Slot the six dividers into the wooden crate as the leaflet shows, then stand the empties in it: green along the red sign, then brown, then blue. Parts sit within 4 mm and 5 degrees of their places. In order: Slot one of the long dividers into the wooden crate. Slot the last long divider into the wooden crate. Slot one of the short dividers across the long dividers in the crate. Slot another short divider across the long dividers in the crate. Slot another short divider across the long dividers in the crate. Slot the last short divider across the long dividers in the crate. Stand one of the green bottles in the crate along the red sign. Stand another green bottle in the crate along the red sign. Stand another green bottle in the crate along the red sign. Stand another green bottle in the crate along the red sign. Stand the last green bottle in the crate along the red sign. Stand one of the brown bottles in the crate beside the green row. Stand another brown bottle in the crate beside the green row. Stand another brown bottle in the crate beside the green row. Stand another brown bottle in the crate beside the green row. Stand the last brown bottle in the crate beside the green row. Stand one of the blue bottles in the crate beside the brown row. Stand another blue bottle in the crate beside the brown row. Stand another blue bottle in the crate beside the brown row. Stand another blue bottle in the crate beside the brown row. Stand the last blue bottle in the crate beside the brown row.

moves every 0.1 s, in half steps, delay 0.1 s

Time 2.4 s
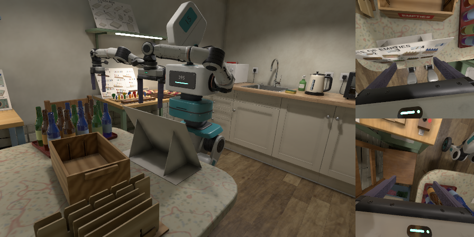C516 R357564643500600500576500435128e416498596 L469557508500600500424500565128e540498485

hold
R500496500 L500496500
R500484500e500484500 L500484500e500484500
R500468500e500468500 L500468500e500468500
R500456500e500458500 L500456500e500458500
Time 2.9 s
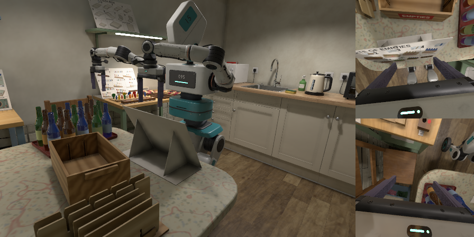C516 R357560643500600500576500435128e416494596 L469553508500600500424500565128e540495485

R500448500e502454501 L500448500e500454503
R500452500e502456501 L500454500e499456502
R502458501e500460500 L500458500e500460500
R500462500e500460500 L500462500e500460500
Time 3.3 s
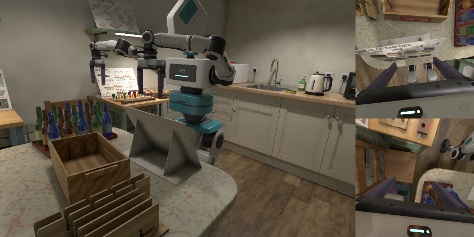C516 R357550643500600500576500435128e416484596 L469543508500600500424500565128e540485486

R500462500e500460500 L500460500e500460500
R500462500e500460500 L500462500e500460500
R500460500e500460500 L500460500e500460500
R500462500e500462500 L500462500e500462500
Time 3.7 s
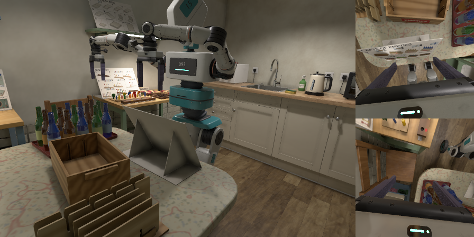C516 R357540643500600500576500435128e416475596 L469533508500600500424500565128e540476486

R500472500e498466499 L500472500e500466497
R500486500e497478497 L500488500e500478497
hold
hold
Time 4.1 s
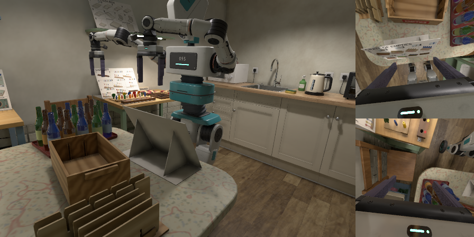C516 R357537643500600500576500435128e416470596 L469530508500600500424500565128e540471485

L500498500
hold
hold
R500500500 B495500506
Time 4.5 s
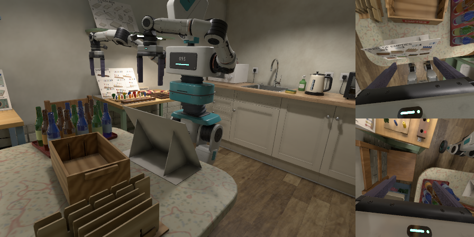C516 R357537643500600500576500435128e416471596 L469530508500600500424500565128e540471485

B484500518
B471499532
R504496501 L506496502 B459498545
B449498555
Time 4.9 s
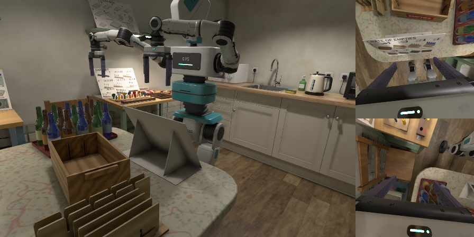C516 R360537635500600500582500443128e423471594 L484530511500600500418500557128e557471496

R501498498 L503500500 B442497563
R501498498 B439496567
B439496568
L499498502 B441496565
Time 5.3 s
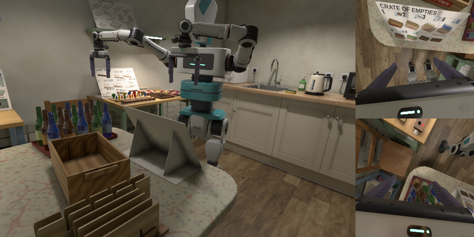C516 R372537621500600500592500460128e441471594 L518530525500600500408500540128e593471524

B446497560
B454498551
B465499539
R497502500 L497502497 B477499526
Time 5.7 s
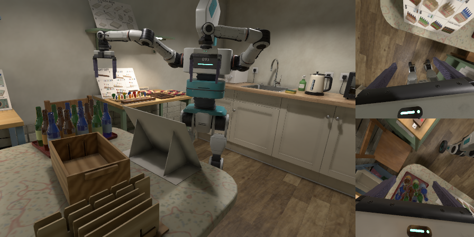C516 R382537613500600500597500475128e455471596 L542530541500600500403500525128e616471552

B490499512
R497502500 L494502498 B502500506
B513500509
B522501518
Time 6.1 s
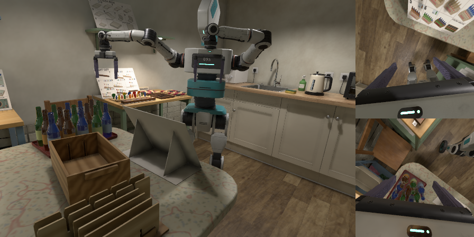C516 R383537608500600500598500479128e457470594 L545530541500600500402500521128e619471554

L503502497 B531501527
R501500496 L503502497 B539501535
B546502542
R500502494 B553503547
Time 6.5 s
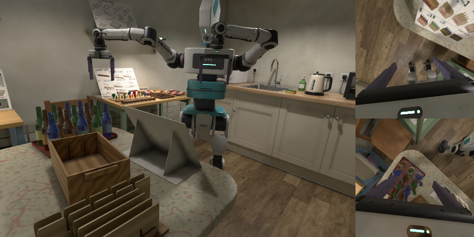C516 R385537573500600500599500489128e461471567 L554530523500600500401500511128e626471544

B558503551
B563503555
L501500498 B566503558
B567504559
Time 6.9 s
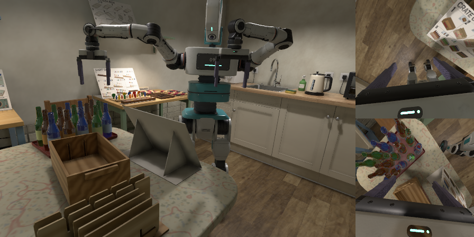C516 R397537517500600500600500506128e472471524 L571530497500600500400500494128e639471529

L503500500 B566504559
B565504558
B563503556
B559503552
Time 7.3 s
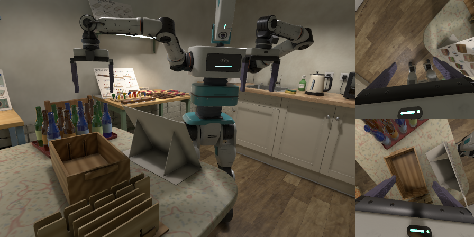C516 R420537461500600500597500523128e492471481 L595530472500600500403500477128e655471517

B553502547
B546502541
R499498504 B539501535
B531501527
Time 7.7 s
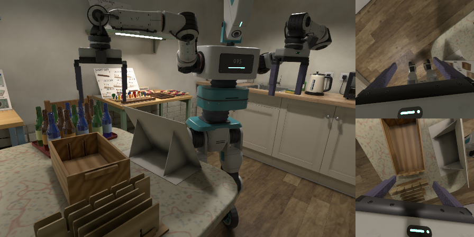C516 R442537424500600500593500536128e512471453 L615530457500600500407500464128e669471509

B522500519
R497500503 L496498502 B512500511
R496498505
hold
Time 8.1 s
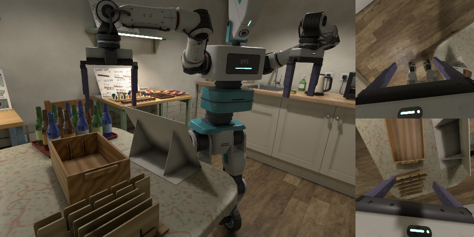C516 R450537413500600500592500539128e518471445 L621530453500600500408500461128e673471507

hold
hold
L501502498
hold
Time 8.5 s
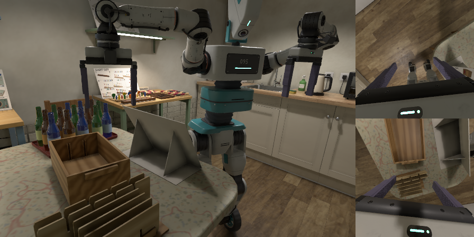C516 R450537414500600500592500539128e518471446 L620530454500600500408500461128e672471507

hold
R498510496502490501460
R498522490502478501460
R496530489504470501460
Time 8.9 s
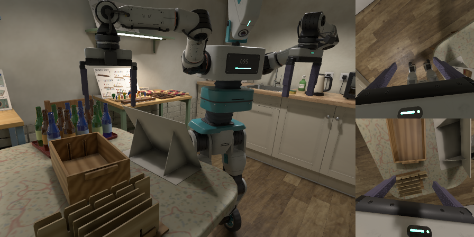C516 R449540413499600501587500549120e517472445 L620530454500600500408500461128e672471507

R496534486504466501500
R495536485503464503460
R495536485503462505460
R496534486503462505460
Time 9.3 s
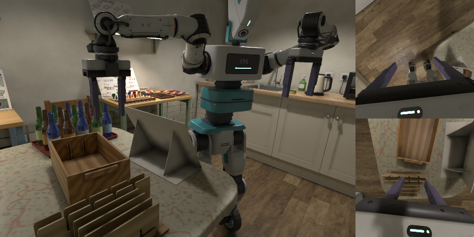C516 R448547410497600504572500569049e516476443 L620530454500600500408500461128e672471507

R496534486503464503473
R495536485503464503500
R493536483502464504500
R494534482500464506500
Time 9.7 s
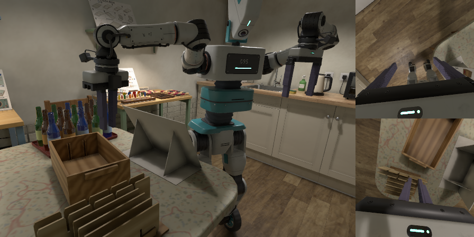C516 R447555407493600505550500587022e516480442 L620530454500600500408500461128e672471507

R496534483500464506500
R496536483502464504500
R496536483502462504500
R495536485500462506500
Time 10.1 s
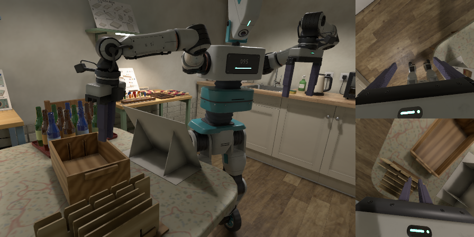C516 R446563403488599503524500597022e516484441 L620530454500600500408500461128e672471507

R496534483500464506500
R494534482500464506500
R494536482499464504500e496506499
R494534482499464504500
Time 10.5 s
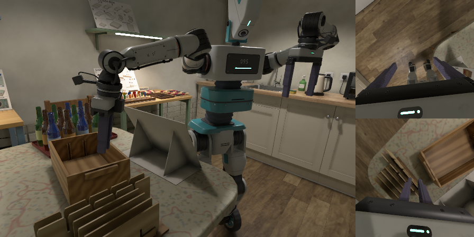C516 R445572398484599499492500600022e516486440 L620530453500600500408500461128e672471507

R494534482499464504500
R494536482498464506500
R496536483498464506500
R496534483499462504500
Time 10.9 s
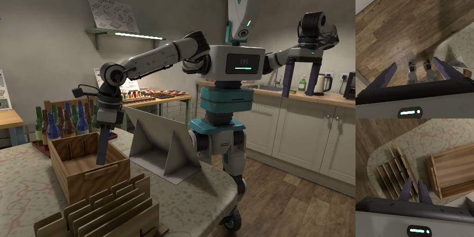C516 R444579395481598494468500595022e516489440 L620530453500600500408500461128e672471507

R497534482497462503500
R496534480496464505500
R496536483496464505500
R497534485496464505500
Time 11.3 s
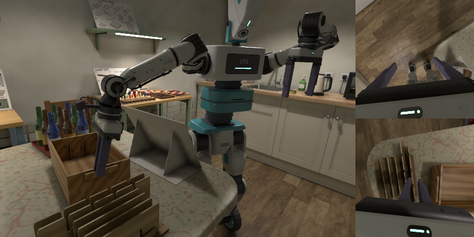C516 R443587391481597487442500582022e513491439 L620530454500600500408500461128e672471507

R497534485496468505500
R498534487497476503500
R499532492499486502500
R500522494500494500500
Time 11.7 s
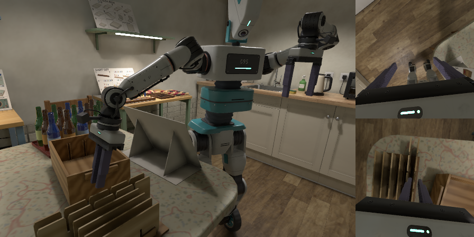C516 R443595388482597482428500569022e510494439 L620530453500600500408500461128e672471507

R500514497
R500506500
hold
hold
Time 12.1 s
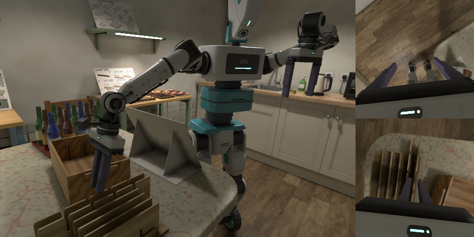C516 R443596388482597482428500569022e509496439 L620530454500600500408500461128e672471507

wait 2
R500524500
R502550501
R500558500
R500548500500500500478
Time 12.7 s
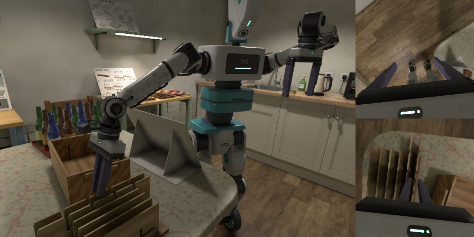C516 R443603388482597482428500569022e508501439 L620530454500600500408500461128e672471507

R499528502
R500510500
R501502498
hold
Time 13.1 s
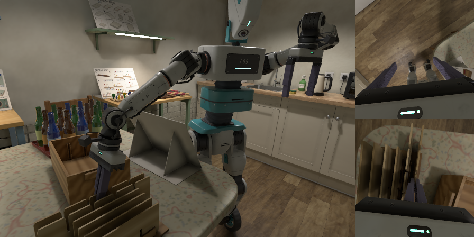C516 R443608388482597482428499569004e507504439 L620530454500600500408500461128e672471507

hold
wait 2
R500472500
R500440500
R499412504
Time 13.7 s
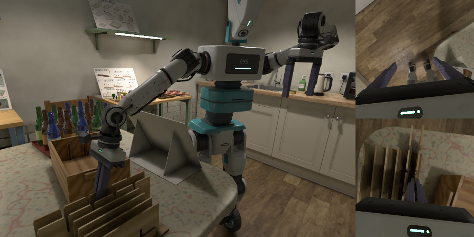C516 R443602388482597482428500569004e508500439 L620530453500600500408500461128e672471507

R495404512500502500500
R490420521500514500500
R487442531500528500500
R483456538500536500500
